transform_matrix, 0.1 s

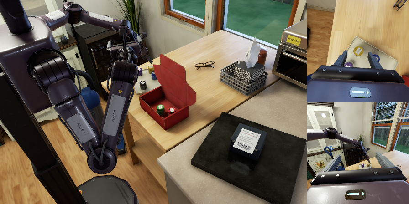R 393 -77 463, 42 91 -7, 91 -42 4, 110. L 679 266 114, 45 3 -89, 7 -100 0, 64. Base. Camera 28 -921 887, 37 67 -64, 83 -55 -10
right matrix: -0.002 0.908 0.418 0.393 0.080 -0.417 0.906 -0.077 0.997 0.035 -0.072 0.463; gripper: 0.110
left matrix: 0.892 0.068 0.447 0.679 0.061 -0.998 0.030 0.266 0.448 0.001 -0.894 0.114; gripper: 0.064
base: 0.000 0.000 0.000

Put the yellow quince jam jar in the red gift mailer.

right matrix: -0.003 0.908 0.418 0.392 0.080 -0.417 0.906 -0.077 0.997 0.036 -0.071 0.463
left matrix: 0.893 0.059 0.447 0.681 0.053 -0.998 0.026 0.266 0.448 0.001 -0.894 0.102
